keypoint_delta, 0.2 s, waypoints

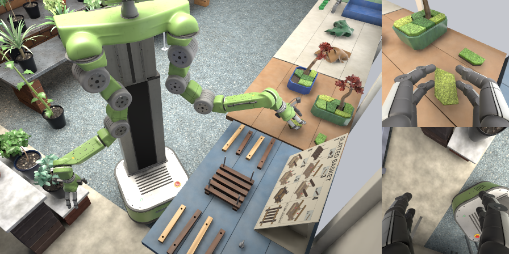R -567 1310 716, 0 100 0, 6 0 100, 126, tips 18 -74 147, 18 74 147, -18 74 147, -18 -74 147. L 567 972 954, 78 63 6, 8 0 -100, 38, tips 18 27 147, 18 -27 147, -18 -29 147, -18 29 147. Base. Camera 1854, 2 73 68, 100 -2 0

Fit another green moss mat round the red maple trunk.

R500500500t500500500i500500500m500500500r500500500 L501499503501500498499500507t500501500i500500499m500505499r500494499 B500500500
